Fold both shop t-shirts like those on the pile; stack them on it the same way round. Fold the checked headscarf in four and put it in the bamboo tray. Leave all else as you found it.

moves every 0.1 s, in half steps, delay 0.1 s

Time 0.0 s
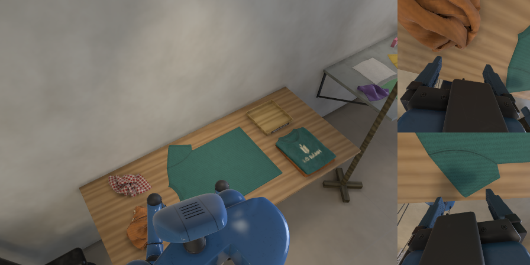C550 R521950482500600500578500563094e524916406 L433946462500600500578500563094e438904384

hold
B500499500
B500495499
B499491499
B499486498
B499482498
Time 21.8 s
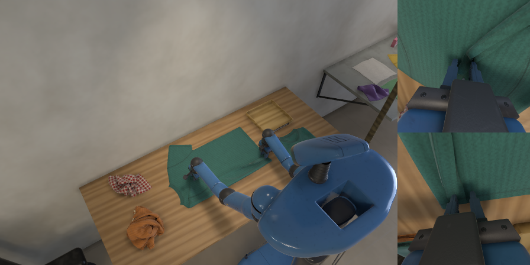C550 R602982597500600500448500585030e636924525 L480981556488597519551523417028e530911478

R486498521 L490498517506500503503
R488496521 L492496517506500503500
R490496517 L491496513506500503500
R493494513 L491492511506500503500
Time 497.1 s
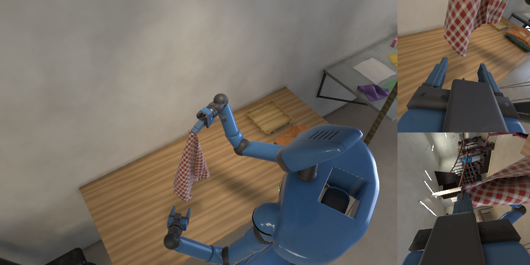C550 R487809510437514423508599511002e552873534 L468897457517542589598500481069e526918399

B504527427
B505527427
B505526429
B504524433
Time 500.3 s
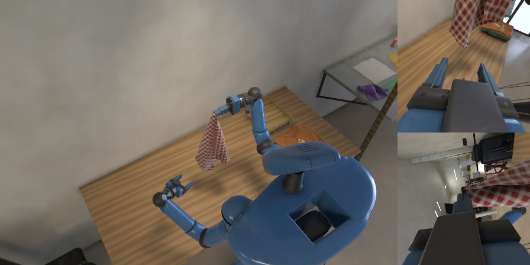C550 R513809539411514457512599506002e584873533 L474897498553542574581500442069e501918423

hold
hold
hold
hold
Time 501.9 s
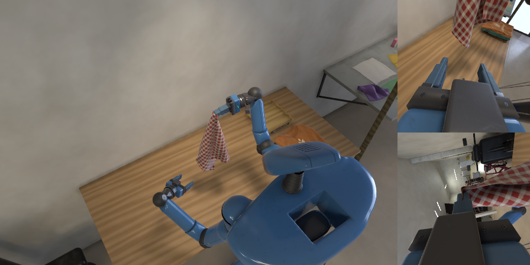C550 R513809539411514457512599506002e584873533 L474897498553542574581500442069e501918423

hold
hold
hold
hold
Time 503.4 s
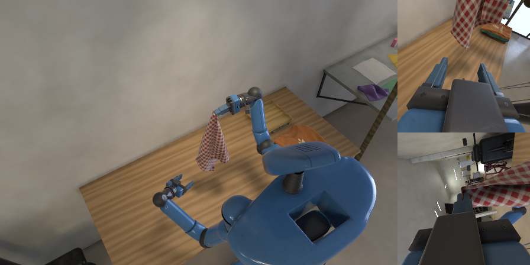C550 R513809540411514457512599506002e584872533 L475897499554540574582497442069e501918423

R500494498 L509498505499498488500
R500494500 L509498505499498486500
R500492500 L509498505500498484500
R502492500 L511498505500498484500
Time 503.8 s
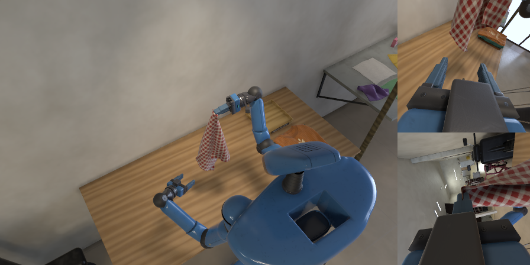C550 R513808539411514457512599506002e583871534 L476897500557535575582489443069e502918423

R502492500 L511498507500498484500
R502492500500500502500 L511498507500498482500
R500492498 L513498507500498480500
R500492498 L513496507500496480500
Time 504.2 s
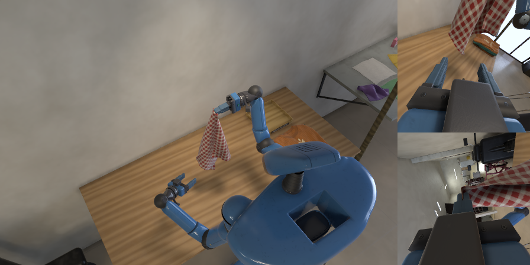C550 R514806540411513457511599506002e583870534 L479896502560526576580476445069e505919422

R500490500 L513496509500496478500
R502490500 L515496509500498476497
R502488500 L515496511499496474500
R500488500498500500500 L517496510499496472500
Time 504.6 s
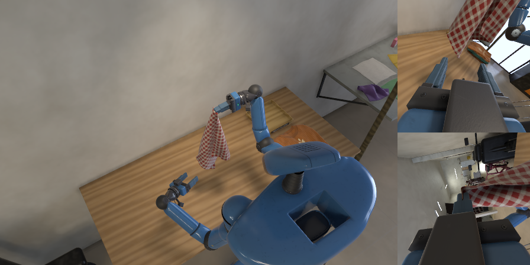C550 R513805539411513457511599506002e583869535 L481896504562517577577464447069e507920421

R500488498 L519494510499496472500
R502488498 L517494512499496472500
R502486500500500502500 L517494512499496470500
R500486500 L519494512499496468500
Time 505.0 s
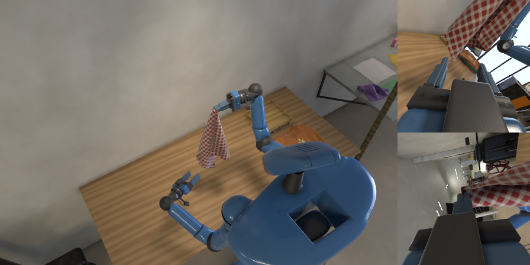C550 R514802539411512457511599505002e583867535 L485895506561504579569448449066e511922419

R500486500 L519494512499494468500
R500486498 L519494512501496466500
R502486498 L519492514501500466500
R502486500 L519492514499504468497
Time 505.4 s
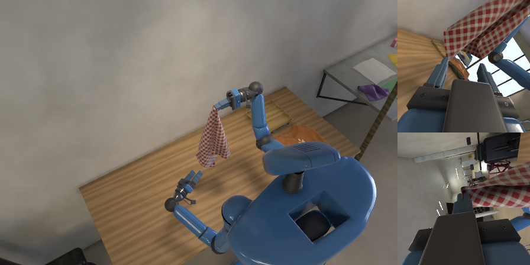C550 R514799539411512457510599505002e582864536 L490893510558488581553430451066e518923416

R500488500 L519492512501508468497
R500488500 L517492512501510470500
R500486500498500502500 L517492514501510470500
R500486500 L517490512501510470500
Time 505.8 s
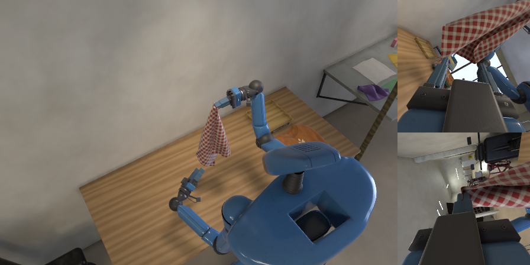C550 R514796539411512457510599505002e582863537 L494892512558475578534421449064e519924416

R500486498 L519490512501510470500
R502486498 L519490512501510472500
R502488498 L517490510499510474500
R500490500 L515490511499510474500
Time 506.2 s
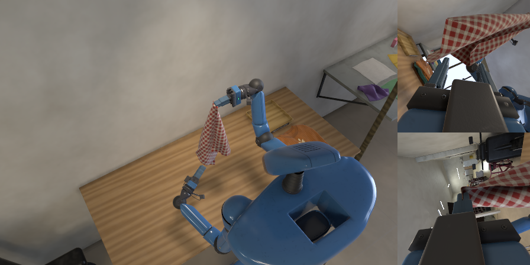C550 R514793539411510457509599504002e582861537 L497890515556461573512416447063e521924417

R500490500 L515490511501508474500
R500490500500498502500 L515490509502508476500
R502490500 L513490509500508478500
R502490500 L513490509500506480497
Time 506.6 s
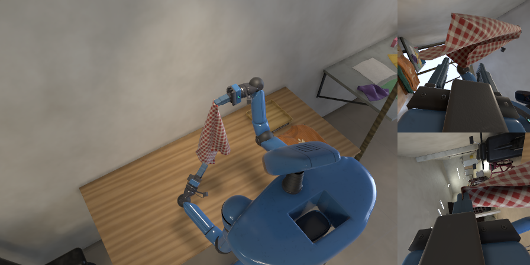C550 R514791540411510456509600504002e582859538 L501888518553450569491416446063e522924417

R500490498 L511492509500506482497
R500492498 L511492507500506482497
R500492500 L511492505500506484500
R500492500 L509494505500506484500
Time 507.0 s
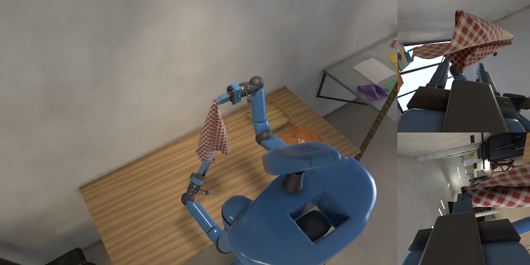C550 R514789539411510456508600504002e581857538 L503886520548443566476419447060e523924417

R500494500 L509494505501504486500
R500494500 L509494505501504488500
R502494498 L509492505501504488500
R502494498 L507492505501504488500
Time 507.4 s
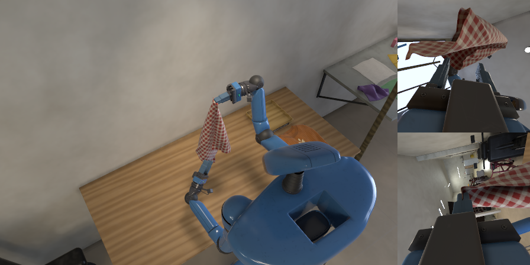C550 R514788540411510456508600504002e581856538 L505885521544438564466422448060e524924417

R500494500 L507494505499504488500
L504496504499504490500
R500498498500500502500 L504498502
R500498498 L502498500
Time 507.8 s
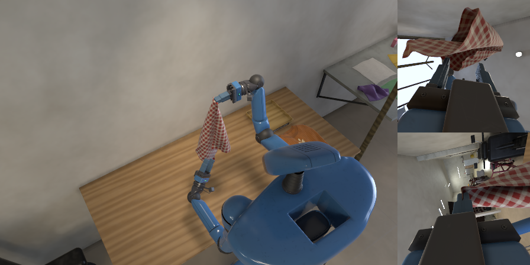C550 R514787540411509456508600504002e581855538 L507883522540434563457425449060e525924417

hold
hold
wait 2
R502500500 L502500500
R504498500 L504498500
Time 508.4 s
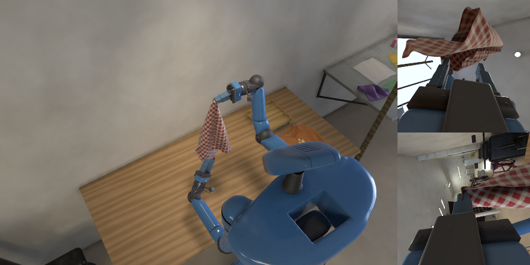C550 R514787539411509456508600504002e581855538 L507883522540434563457425449060e525924417

hold
hold
L500500500
hold
hold
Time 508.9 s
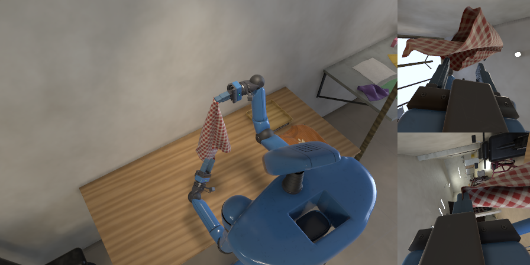C550 R514787539411509456508600504002e581855539 L507883522540434563457425449060e525924417

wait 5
L498498500504500502500
L494496501507500505497
L492494501507500509500
R500500500 L492492501509502513500
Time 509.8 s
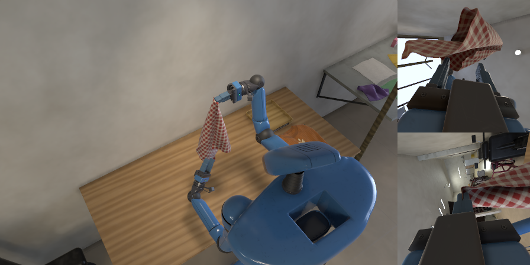C550 R514787539411509456508600504002e581855539 L507883523542433561458426447060e524924419

L492490501511502515500
L492486501514502517500
L494482501516502521493
L496478502516502523489
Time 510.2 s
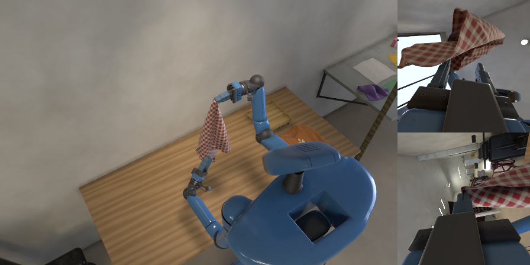C550 R514787540411509456508600504002e581855539 L505880523551433554467427440051e519922426

L496476502516500523500
L498474502518500522497
L500474502516502521500
L504476502512502519500
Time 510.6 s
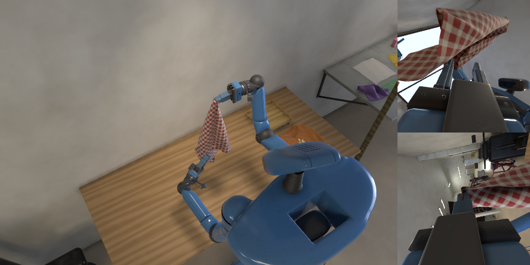C550 R514787540411509456508600504002e581855539 L504875523563436545479431431043e513919433

L511478507508498517500
L517478510506498516497
L519480512505498512500
L517484510503498510500
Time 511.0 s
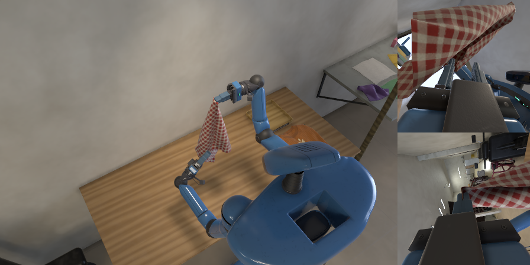C550 R514787540411509456508600504002e581855539 L506871525570442542487433427040e511917436

L511492505
L502498502500500502500
L500500500
hold
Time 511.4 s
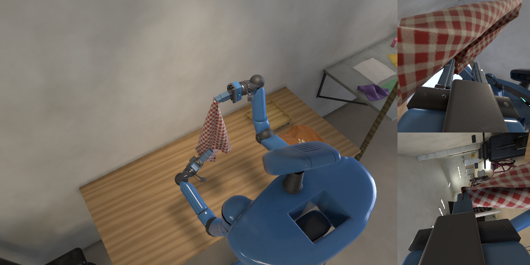C550 R514787540411509456508600504002e581855539 L508869527572444542491433426040e511916437

hold
hold
hold
hold
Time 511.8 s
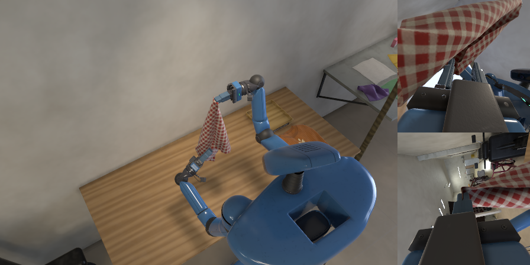C550 R514787540411509456508600504002e581855539 L508869526572444542491433426040e510916437

hold
hold
hold
hold
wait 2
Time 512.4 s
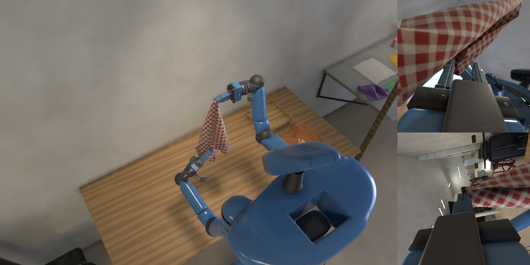C550 R514787540411509456508600504002e581855539 L508869526572444542491433426040e511916437

hold
hold
hold
hold
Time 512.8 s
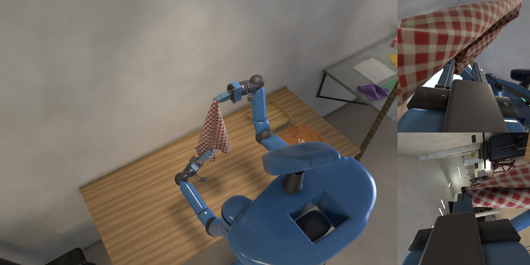C550 R514787540411509456508600504002e581855539 L508869527572444542491433426040e511916437

hold
L504496502
L509492505500500500497
L513488509
L513486509500500500496
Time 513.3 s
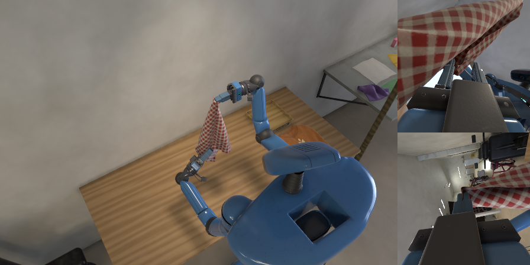C550 R514787540411509456508600504002e581855539 L509868527572444542491433426040e511916438

L513486509
L511490507
hold
hold
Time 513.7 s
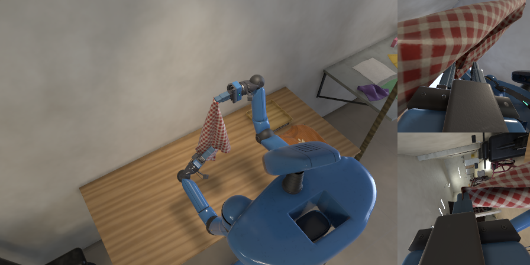C550 R514787540411509456508600504002e581855539 L512865529572444541491433426036e511916439

hold
hold
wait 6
L505494506500500500496
L507490511500500500492
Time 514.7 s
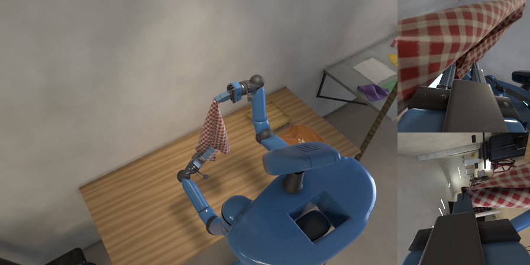C550 R514787540411509456508600504002e581855539 L512865529572444542491433426036e511916439

L507492511
L507494507500500500486
L504494504
hold
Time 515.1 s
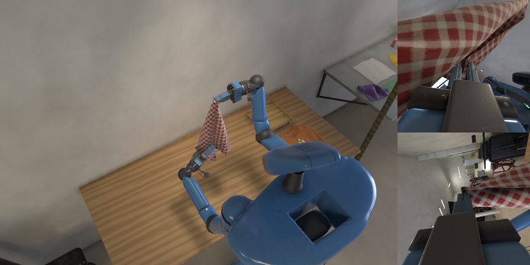C550 R514787540411509456508600504002e581855539 L513864532572444542491433426014e511915441

L502498500
L502500500500500500493
L500500500500500500493
L500500500500500500495
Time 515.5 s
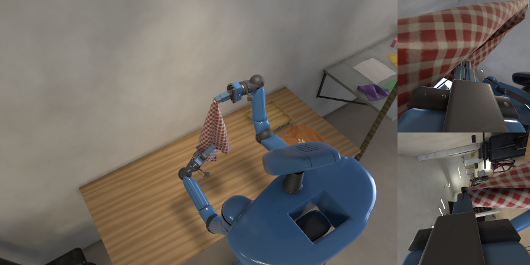C550 R514787539411509456508600504002e581855539 L513863532572444542491433426004e511915441

hold
hold
hold
hold
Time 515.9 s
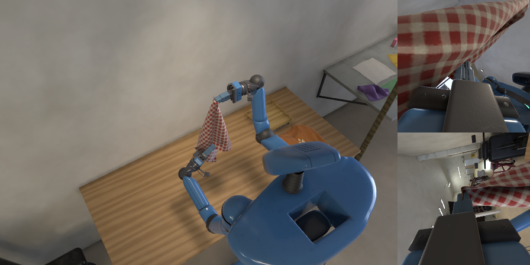C550 R514787540411509456508600504002e581855539 L513863532572444542491433426002e511915441

hold
hold
hold
hold
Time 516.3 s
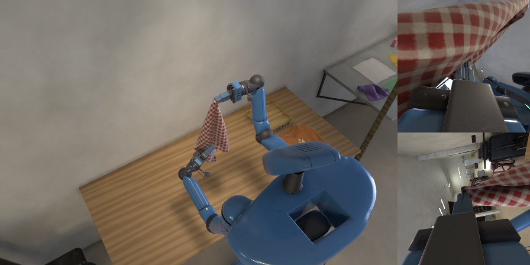C550 R514787540411509456508600504002e581855539 L513863532572444542491433426002e511915441

hold
hold
hold
hold
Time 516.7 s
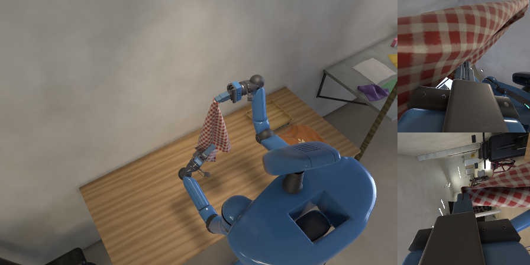C550 R514787540411509456508600504002e581855539 L513863532572444542491433426002e511915441

hold
hold
hold
hold
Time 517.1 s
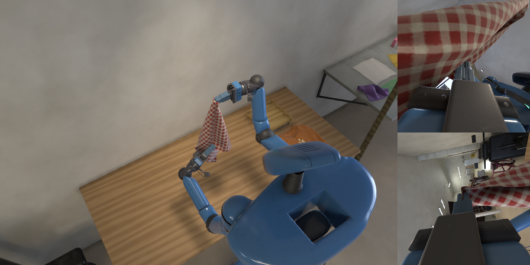C550 R514787540411509456508600504002e581855539 L513863532572444542491433426002e511915441

hold
hold
hold
hold
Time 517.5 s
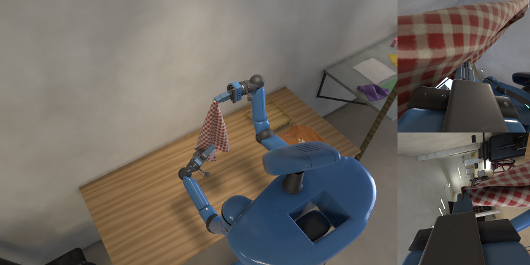C550 R514787540411509456508600504002e581855539 L513863532572444542491433426002e511915441

hold
R512506501496502496500 L496500496500498504500
R522512504491506495500 L491500493501496508500
R527516505491506495500 L489502491499496508500
R527516505491504495500 L491502491499496508500
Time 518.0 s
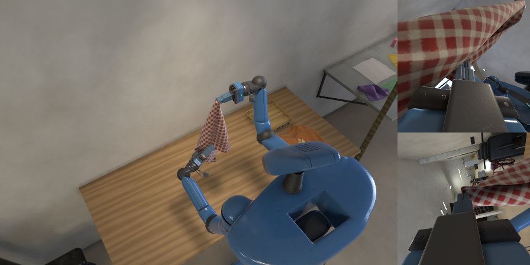C550 R518789540410509458511599499002e584858539 L512864531573448543495433426002e510915440

R529518505489504493500 L489502491501496510500
R531522505489506493500 L487504489501496512500
R533524505489506493500 L485504489499494512500
R534526503487506491500 L485504489499494512500
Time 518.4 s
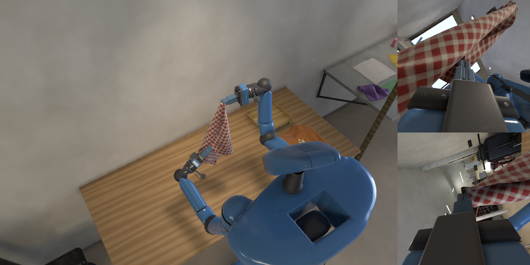C550 R523793542408510461515599492002e588862540 L509865529576453545502433426002e509915439

R537528505485508489500 L483504486499494512500
R537532505485508489500 L483504486497494514500
R538538502485510489500 L482506484498494516500
R538542500483510490500 L480506484500492518500
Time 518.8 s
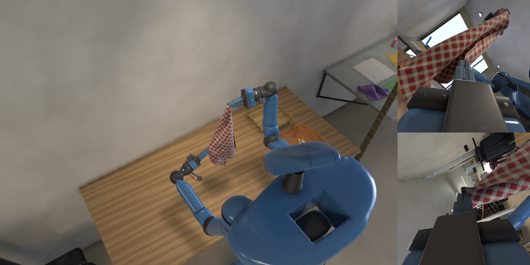C550 R533801543407514467522595478002e595870540 L505866525578463550514432428002e506915438

R538546500483510490500 L478508482500492520500
R538552498483512490500 L478508482500490520500
R540558496483512490500 L478510480498490520500
R542564496481512490500 L478510478498490522500
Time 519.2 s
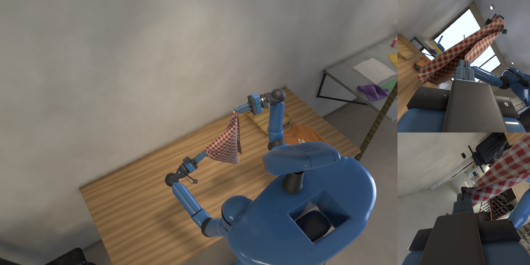C550 R540811543405516472526590465002e601877538 L501868522579473555528435429002e505915436

R540568496481512490500 L481510474500490522500
R538570494481514488500 L485512469500490522500
R535572493481514488500 L486514463498488524500
R533574491481512488500 L488514461498488524500
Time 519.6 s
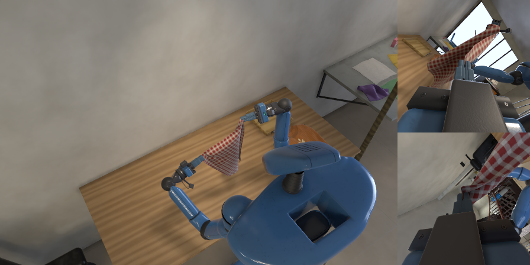C550 R549826542404520480528582450002e609889532 L496870516577487562544440433002e503916433

R531574487481514490500 L492514459498490522500
R529572485481514492500 L496514460500490522500
R527570485481514494500 L498514462500490522500
R525568486483514494500 L499514464500490522500
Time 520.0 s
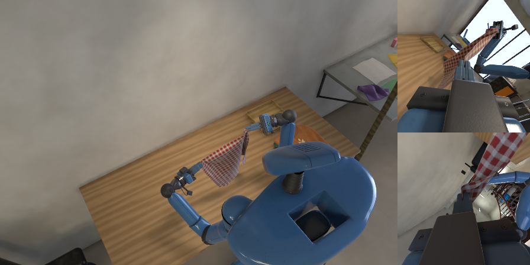C550 R555843539404524487527571436002e615902521 L495874507573501569560449438002e504918427

R525566486485512495500 L499514466500490520500
R523562484485512495500 L501514470500490520500
R519560486485512495500 L503512472500490518500
R517558486485512495500 L505512471500490518500
